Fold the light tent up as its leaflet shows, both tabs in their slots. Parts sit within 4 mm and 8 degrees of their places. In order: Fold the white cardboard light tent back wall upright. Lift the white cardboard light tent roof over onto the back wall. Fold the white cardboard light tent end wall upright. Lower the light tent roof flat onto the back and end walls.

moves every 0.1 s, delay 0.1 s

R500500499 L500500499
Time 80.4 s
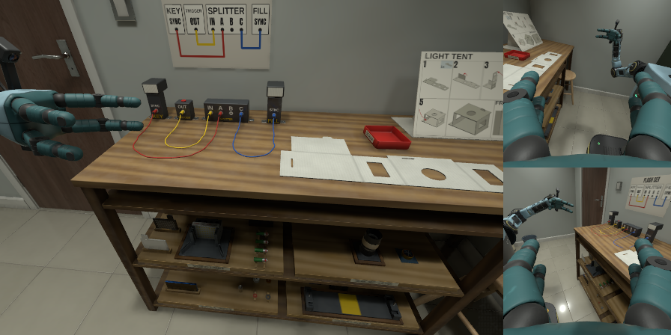C534 R583528284416507553553496585112t519434631i519566631m481566631r481434631e615595231 L449533323599507492494481402112t519566631i519434631m481434631r481566631e372560261 E508535

R500497499 L500497499e500498500
R500490499e500490500 L500490499e500491500
R500480499e500481500 L500480499e500483501
R500472499e501473500 L500472498e501478502
R500469499e502469500 L500468499e501478504
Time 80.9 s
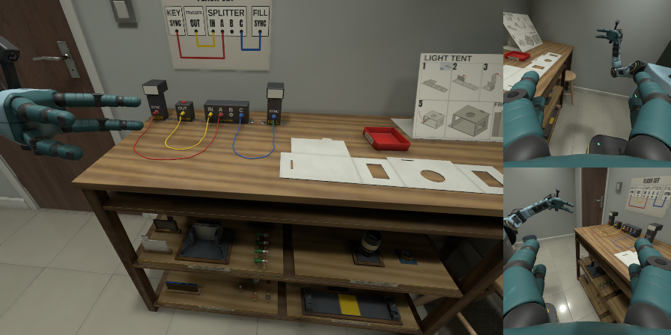C534 R583528284416507553553496585112t519434631i519566631m481566631r481434631e615594231 L449533323599507492494480402112t519566631i519434631m481434631r481566631e372559261 E508535

R500470499e501470500 L500470499e501479504
R500475499e498475500 L500475499e499469498
R499484499 L499484499e499474496
Le499484496
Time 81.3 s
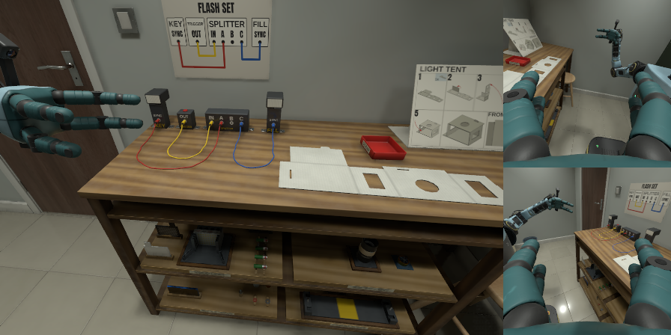C534 R584527284416507553553496585112t519434631i519566631m481566631r481434631e616594231 L449532323599507492494481402112t519566631i519434631m481434631r481566631e373561262 E508535

hold
R500499499
hold
hold
B501500498
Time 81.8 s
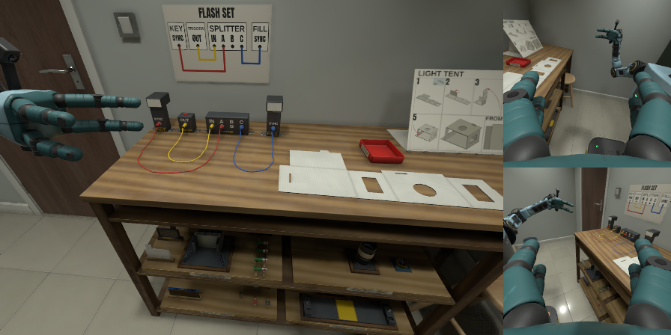C534 R583528284416507553553496585112t519434631i519566631m481566631r481434631e615595231 L449533323599507492494480402112t519566631i519434631m481434631r481566631e372560261 E508535

B507498488
B516494474
B525490458
B532487445
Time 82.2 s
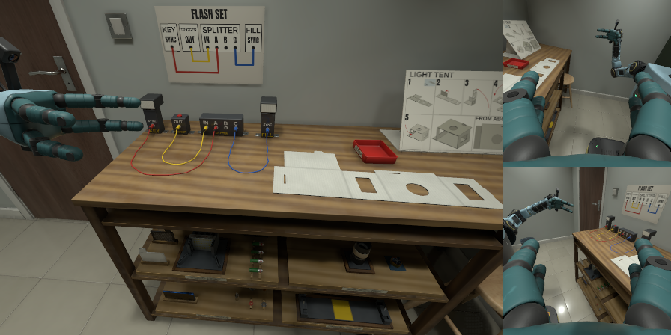C534 R583528284416507553553496585112t519434631i519566631m481566631r481434631e617595232 L449533323599507492494481402112t519566631i519434631m481434631r481566631e374560264 E508535

B537484435
B541482429
B542482426
B541482427
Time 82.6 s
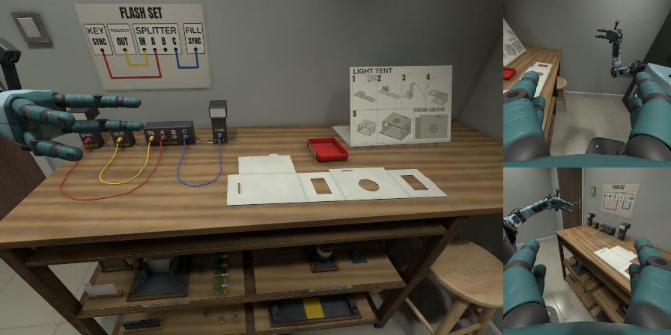C534 R583528284416507553553496585112t519434631i519566631m481566631r481434631e616595231 L449533323599507492494480402112t519566631i519434631m481434631r481566631e373560261 E508535

B538483433
B534486442
B527490453
B519493467
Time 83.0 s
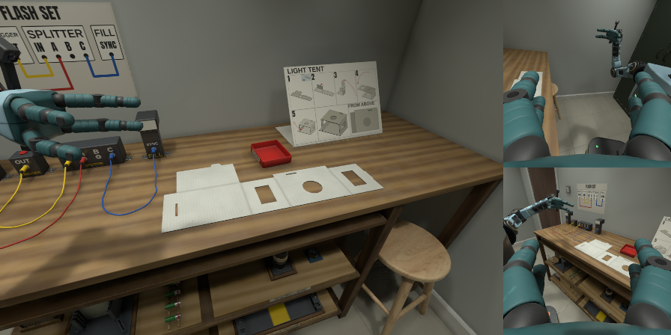C535 R583528284416507553553496585112t519434631i519566631m481566631r481434631e615595231 L449533323599507492494480402112t519566631i519434631m481434631r481566631e372560260 E508535

B510496484
hold
hold
hold
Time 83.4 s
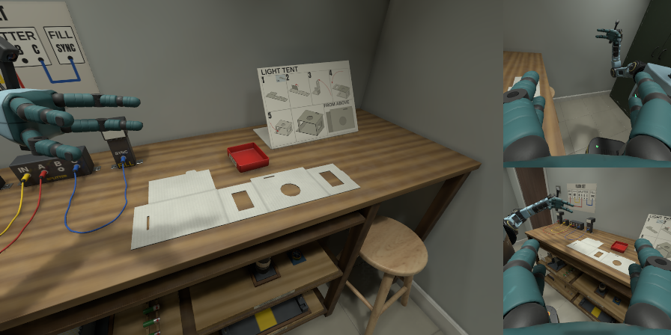C535 R583528284416507553553496585112t519434631i519566631m481566631r481434631e615595231 L449533323599507492494480402112t519566631i519434631m481434631r481566631e372559260 E508535

hold
hold
hold
hold
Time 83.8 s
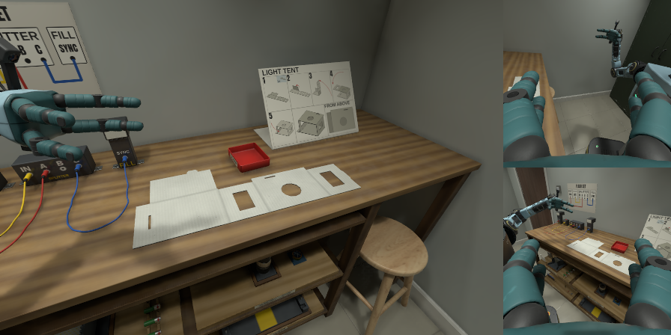C534 R583528284416507553553496585112t519434631i519566631m481566631r481434631e615595231 L449533323599507492494480402112t519566631i519434631m481434631r481566631e372560260 E508535

hold
E505509
E514526
E522539
E520535
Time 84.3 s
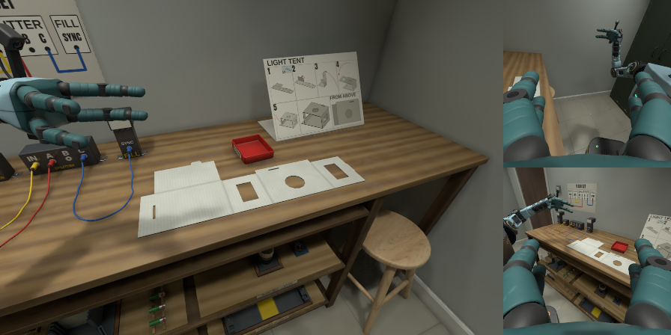C538 R585527282417507556556496583112t519434631i519566631m481566631r481434631e615594228 L451532325599507489491480402112t519566631i519434631m481434631r481566631e373559264 E509538

hold
hold
hold
hold
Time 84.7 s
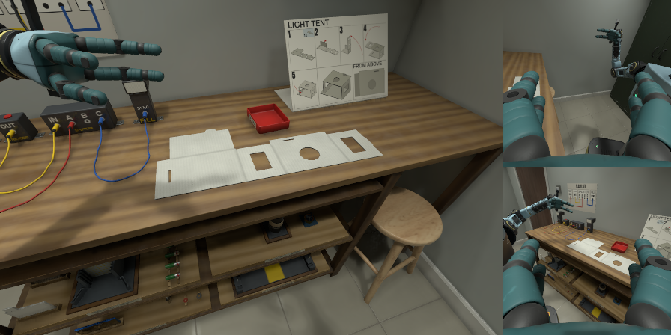C543 R588525278421507560560496580112t519434631i519566631m481566631r481434631e615592222 L457531328598507484485480403112t519566631i519434631m481434631r481566631e375557272 E513543

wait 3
R500499500500500501500
R499498501500498503500
R499496504499495507500
R499494507499492513500
R499491511498488519500e495508513
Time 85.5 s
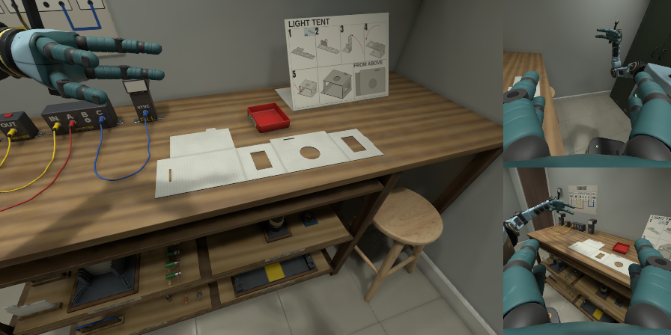C543 R588525278419505559559498581112t519434631i519566631m481566631r481434631e615592222 L457530328598507484485480403112t519566631i519434631m481434631r481566631e375557272 E513543

R500489516497485525500e493511518
R501487522495482530500e491512522
R503485529492479536500
R504485537489476541500
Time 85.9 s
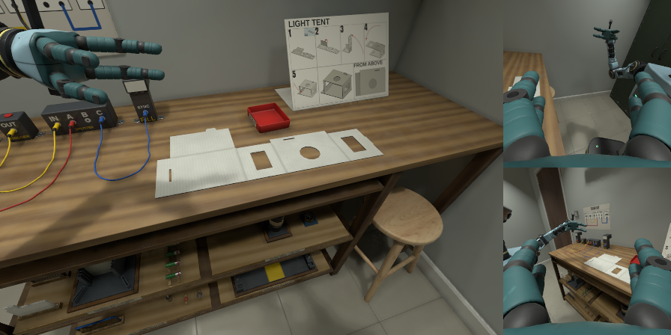C543 R587521283412485545543514589112t519434631i519566631m481566631r481434631e613595227 L457531328598507484485480403112t519566631i519434631m481434631r481566631e375557272 E513543

R506486548486473545500e485514533
R505490561482471547500e482513537
R501496575476469549500e480511540
R492504589471467549500e476509542
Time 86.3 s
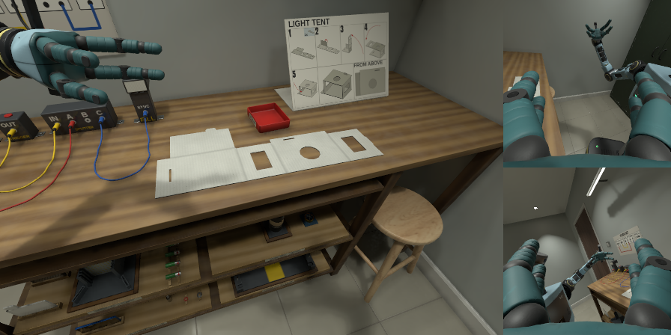C543 R589515297418448524502540592112t519434631i519566631m481566631r481434631e609599238 L457530328598507484485480403112t519566631i519434631m481434631r481566631e375557272 E513543

R479515603464466547500e473507543
R460528615458465543500e471504545
R438542622452465538500e469500545
R413557623447466532500e467497544
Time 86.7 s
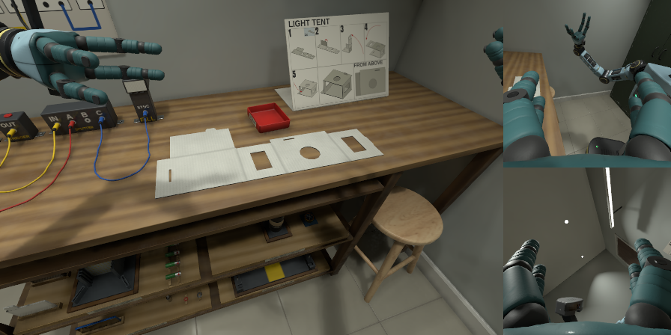C543 R585518329446419521443554562112t519434631i519566631m481566631r481434631e600601252 L457531328598507484485480403112t519566631i519434631m481434631r481566631e375557272 E513543

R389576619441467527500e464494542
R366602612430468525500e459495539
R348631594419470521500e454498533
R340647563413473514500e451500527
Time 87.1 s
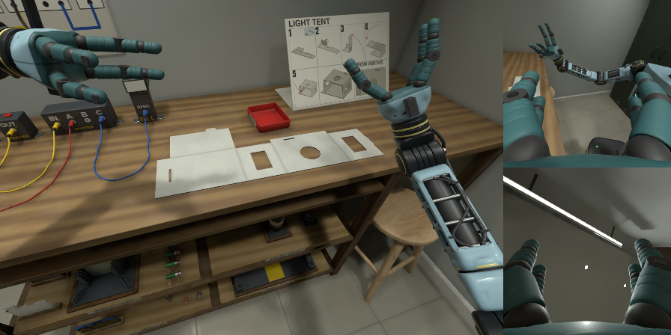C543 R553540370460426553411546498112t519434631i519566631m481566631r481434631e588599267 L457530328598507484485480403112t519566631i519434631m481434631r481566631e375557272 E513543

R351640529417476503500e454498523
R377612504428480492500e459491522
R411577493440484484500e466481524
R439558490449489480500e468476524
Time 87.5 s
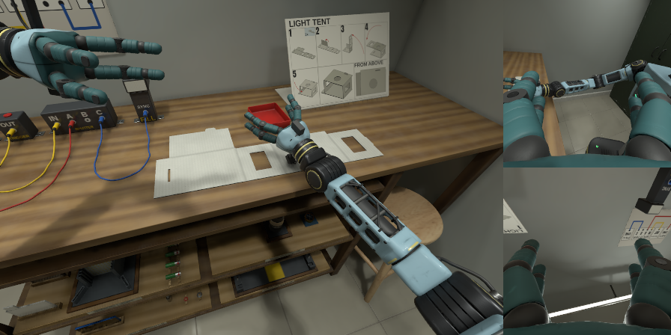C543 R505583388445486582417510446112t519434631i519566631m481566631r481434631e574598277 L457530328598507484485481403112t519566631i519434631m481434631r481566631e376557272 E513543

R461541491459494482500
R478522490467498483500
R493505487472500481500
R506493483475502479500
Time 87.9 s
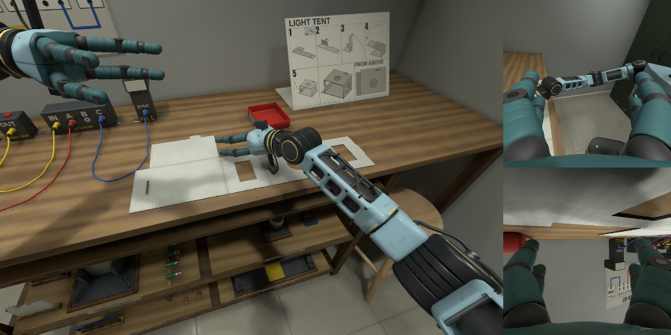C543 R488600384440545566425497434112t519434631i519566631m481566631r481434631e564587285 L457531328598507484485480403112t519566631i519434631m481434631r481566631e376557272 E513543

R512489482478503480500e488457515
R515487483481504481500
R515487485484504483500
R514487486487503486500
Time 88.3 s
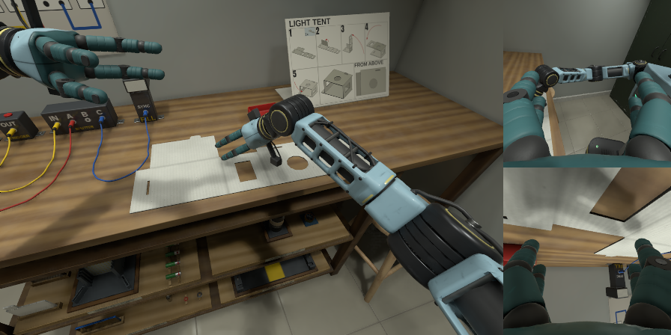C543 R490600380453570553423497437112t519434631i519566631m481566631r481434631e560574290 L457530328598507484485480403112t519566631i519434631m481434631r481566631e376557272 E513543

R511489488490503490500
R509492492494502494500
R505496495497501497500
hold
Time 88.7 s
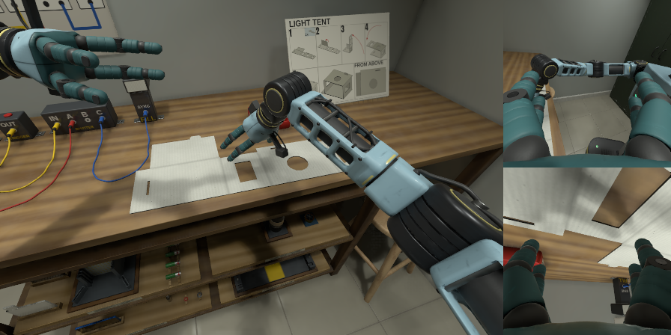C543 R495596375467584543420500440112t519434631i519566631m481566631r481434631e558567291 L457531328598507484485480403112t519566631i519434631m481434631r481566631e376557272 E513543

hold
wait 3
R501498498
hold
hold
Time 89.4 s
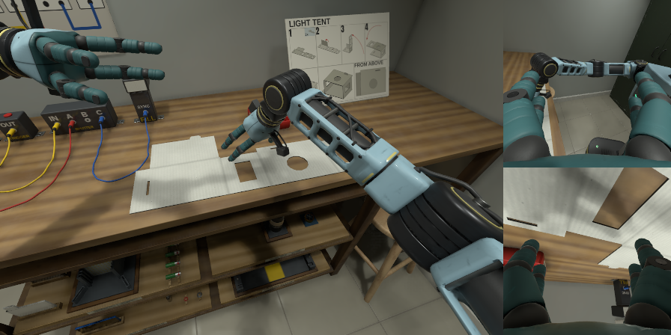C543 R495596375468585543420500440112t519434631i519566631m481566631r481434631e558567291 L457531328598507484485480403112t519566631i519434631m481434631r481566631e376557272 E513543

R501499498
hold
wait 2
R494502492
R488505485
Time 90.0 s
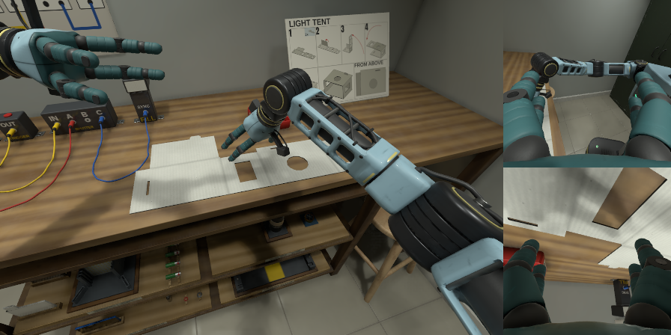C543 R495596375468585543420500440112t519434631i519566631m481566631r481434631e558567291 L457531328598507484485480403112t519566631i519434631m481434631r481566631e376557272 E513543

R482507480
R481507478
R480508478e500505499
R481508479
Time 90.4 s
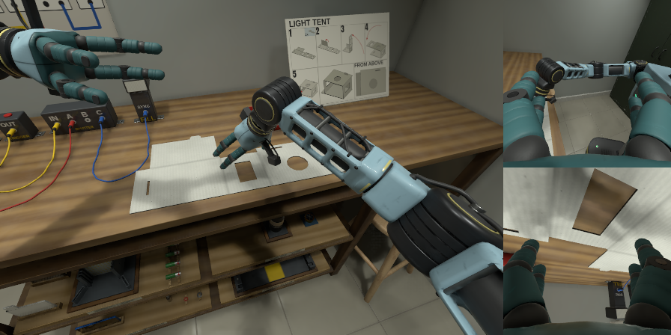C543 R490598369468585543420500440112t519434631i519566631m481566631r481434631e559570291 L457531328598507484485480403112t519566631i519434631m481434631r481566631e376557272 E513543

R486510484
R491512489499500500500
R496513494
R498512496
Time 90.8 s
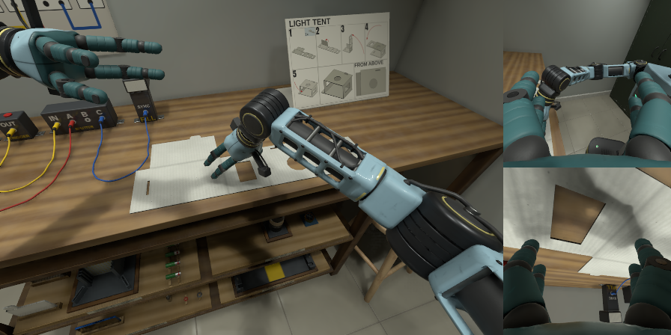C543 R485602364469585543420500441112t519434631i519566631m481566631r481434631e559571291 L457530328598507484485480403112t519566631i519434631m481434631r481566631e376557272 E513543

R500508498
hold
hold
hold
hold
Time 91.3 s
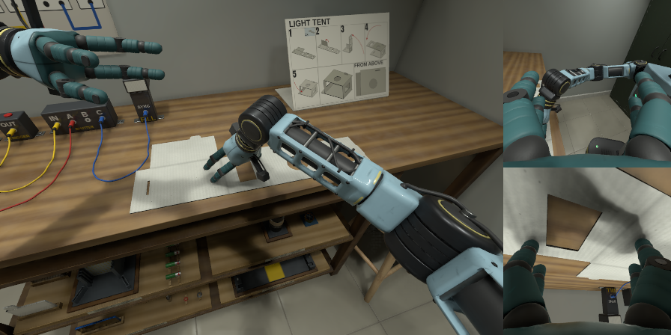C543 R484604364468585542420500441112t518434631i519566631m481566631r481434631e558573291 L457530328598507484485480403112t519566631i519434631m481434631r481566631e376557272 E513543

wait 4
Rt501501500
hold
hold
hold
R507502497500501500500t501501501 L503508509497494504500t500494500i500506500m500506500r500494500
R513502494 L506517520494487508500t500488500i500512500m500512500r500488500
R521502492500503500500 L509524528492482511500t500488500i500512500m500512500r500488500
R526502490500503500500 L510526531491480512500t500489500i500511500m500511500r500489500
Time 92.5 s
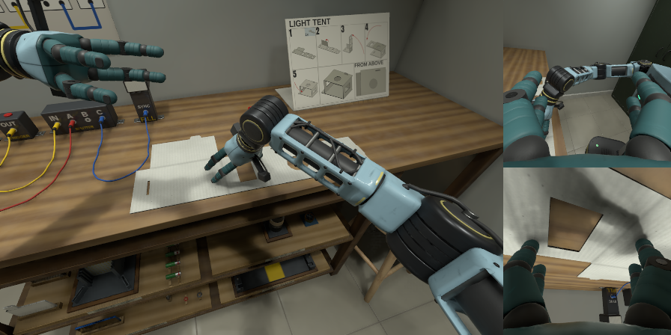C543 R486604363469585543419500441112t518434631i519567631m481566631r481434631e560573290 L458533331599510489491477403104t519560631i519439631m481439631r481561631e376557272 E513543

R531502490500504500500 L510526533491480513500t500489500i500511500m500511500r500489500
R533502489500504500500i500498501 L510526534491479513500t500489495i500511497m500511497r500489497
R533502489499504500500 L511526534492479513500t500489488i500511491m500511491r500489491
R531502489499504500500t501500500 L511526533492479513500t500484482i500514485m500514485r500486485
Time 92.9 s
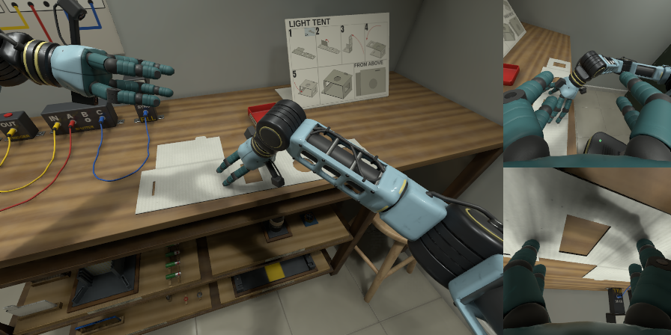C543 R495604360471585545417501444112t518434631i519568630m481566631r481434631e569575289 L461542342597524508516468407075t519545630i519453631m481453631r481547631e377560275 E513543

R528502490499504500500i500496501 L511526533492479513500t500490492i500511493m500511493r500489493
R523502492 L511525533491479513500t500494499i500513496m500513496r500487496
R515502494i500496502 L511526534491479513500t500497496i500504494m500504494r500496494
Ri500496502 L511526534491479513500
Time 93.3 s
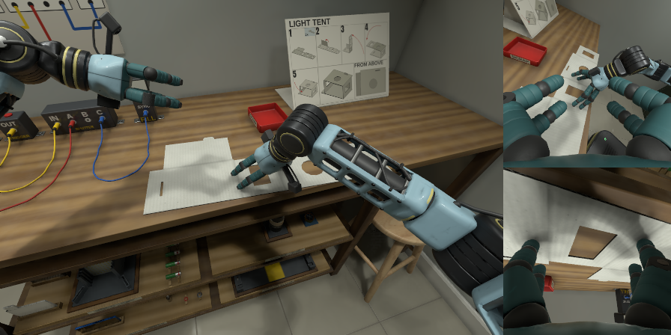C543 R504604357473585546415501448112t518434631i519568630m481566631r481434631e577577286 L464551353588539526541463417047t519531618i519468621m481468621r481532621e380564281 E513543

R504502498i500496502 L511526534492478513500i500500494m500500494r500500494
Ri500495502 L511525533492478513500t500497498i500503498m500503498r500497498
L511526533492479513500t500492496i500512495m500512495r500488495
L511526533492479513500t500501500i500501498m500501498r500499498
